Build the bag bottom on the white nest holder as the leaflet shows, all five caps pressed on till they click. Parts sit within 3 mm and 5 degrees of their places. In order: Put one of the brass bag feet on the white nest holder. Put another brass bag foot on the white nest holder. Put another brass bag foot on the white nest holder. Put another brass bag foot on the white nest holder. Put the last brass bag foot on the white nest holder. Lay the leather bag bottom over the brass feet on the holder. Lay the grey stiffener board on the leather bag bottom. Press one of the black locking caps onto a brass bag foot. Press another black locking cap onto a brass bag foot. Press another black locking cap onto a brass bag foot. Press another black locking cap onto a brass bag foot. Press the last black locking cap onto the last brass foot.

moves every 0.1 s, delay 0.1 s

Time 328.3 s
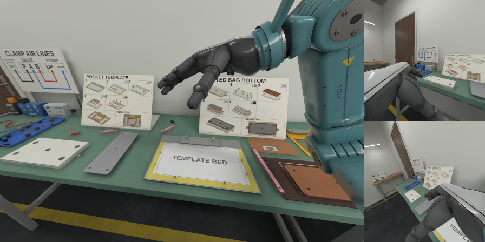C529 R497512307427555460453503588096t515488623i521606624m504606625e588544305 L375554250532559574570538440072t515512623i516395624m506456574e407599182 E493529

R501474499e502473491 L500475499e499473487
R500473501e501473492 L500473500e496472488
R500476500e501475492 L500476500e497475491
R500479499e501478492 L500479500e499477493
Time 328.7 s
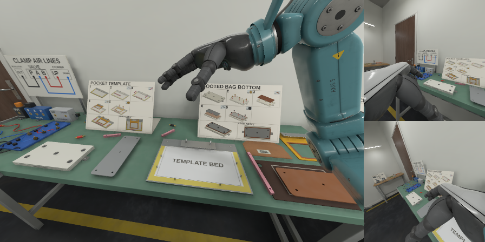C529 R497510311427555460453502588096t515488623i521606624m504606625e588544306 L374553254532558575570539440072t515512623i516395624m506456574e406599182 E493529

R500479500e501477492 L500478500e498477493
R499479501e501477492 L500478500e498477493
R500479501e501477492 L500478500e498477493
R500480501e501479492 L500480501e499478494
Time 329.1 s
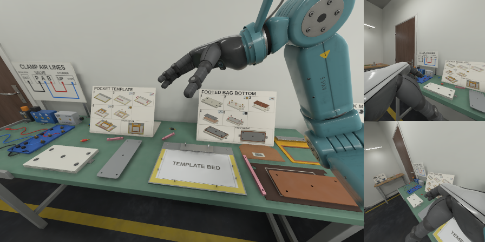C529 R496511316427556460453502588096t515488623i521606624m504606625e588543307 L374553259532558575570539440072t515512623i516395624m506456574e404598183 E493529

R500480501e501479493 L500480501e499478494
R500480501e501478493 L500480501e498477494
R500481501e501479493 L500481501e499478494
R500486502e502483493 L500486501499500500500e502481495
